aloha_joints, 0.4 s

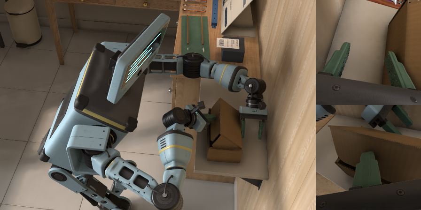R joints 120 36 -72 131 -132 72 63, 499 -18 146, 72 52 -46, 59 -81 0, 0. L joints 119 9 -75 45 -65 73 -56, 670 -25 61, 1 -70 -71, -100 -2 0, 59. Torso joints 374. Base. Camera 394 -1141 1417, -7 67 -74, 99 11 1
[2.080, 0.149, -1.315, 0.786, -1.128, 1.282, -0.971, 0.54, 2.086, 0.626, -1.252, 2.290, -2.306, 1.260, 1.102, 0.00, 0.374, 0.000, 0.000, 0.000]

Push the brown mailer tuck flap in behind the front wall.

[2.080, 0.147, -1.314, 0.780, -1.127, 1.284, -0.975, 0.54, 2.048, 0.631, -1.270, 2.303, -2.356, 1.253, 1.112, 0.00, 0.373, 0.000, 0.000, 0.000]
